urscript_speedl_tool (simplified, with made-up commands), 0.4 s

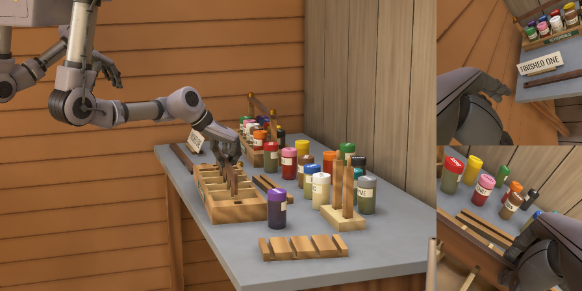R 10 482 1741, 5 100 8, 98 -7 20, 2, tips 15 37 124, 21 54 126, 5 54 125, -12 43 56, -28 40 51. L -402 321 2189, 0 100 0, -72 0 -69, 96, tips 15 12 123, 26 -105 124, 5 -106 125, -16 -106 122, -40 -102 103. Base. Camera 588, -1 24 97, 100 3 0

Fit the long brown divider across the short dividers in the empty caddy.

right: speedl(in_tool([-0.002, 0.000, 0.018, -0.03, 0.04, 0.01]), a=5)
right: rq_move(255)
right: set_thumb([0.000, 0.000, 0.000])
right: set_index([0.000, 0.000, 0.000])
right: set_middle([0.000, 0.000, 0.000])
right: set_ring([0.000, 0.000, 0.000])
right: set_little([0.000, 0.000, 0.000])
left: speedl(in_tool([0.000, 0.000, 0.000, 0.00, 0.00, 0.00]), a=5)
left: rq_move(0)
left: set_thumb([0.000, 0.000, 0.000])
left: set_index([0.000, 0.000, 0.000])
left: set_middle([0.000, 0.000, 0.000])
left: set_ring([0.000, 0.000, 0.000])
left: set_little([0.000, 0.000, 0.000])
set_base([0.000, 0.000, 0.000])
